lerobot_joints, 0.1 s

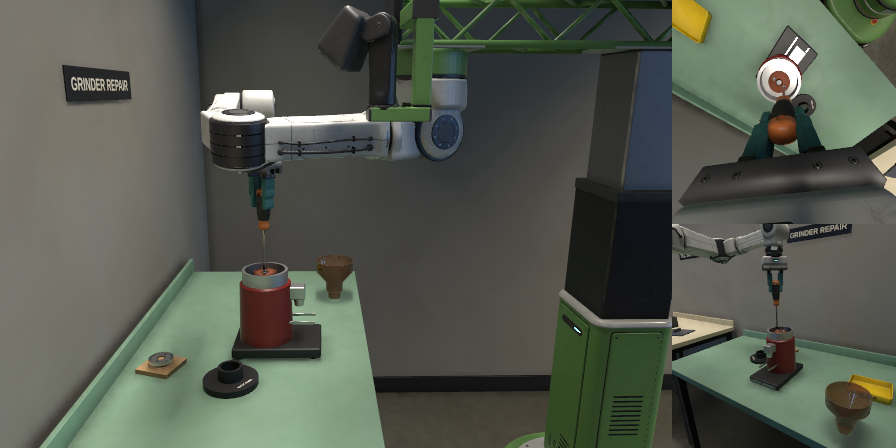R joints -26 88 82 112 -91 -98 -133, 679 -195 383, 0 0 -100, -74 68 0, 31. Torso joints 508. Base. Camera 541 1062 640, -3 -97 -24, -100 3 0
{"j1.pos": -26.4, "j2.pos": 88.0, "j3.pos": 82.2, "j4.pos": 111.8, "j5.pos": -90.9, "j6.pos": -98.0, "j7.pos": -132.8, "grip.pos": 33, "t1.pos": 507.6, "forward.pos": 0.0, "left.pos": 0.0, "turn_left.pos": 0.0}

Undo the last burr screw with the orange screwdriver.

{"j1.pos": -26.4, "j2.pos": 88.3, "j3.pos": 81.8, "j4.pos": 111.9, "j5.pos": -91.3, "j6.pos": -98.2, "j7.pos": -108.5, "grip.pos": 23, "t1.pos": 506.0, "forward.pos": 0.0, "left.pos": 0.0, "turn_left.pos": 0.0}
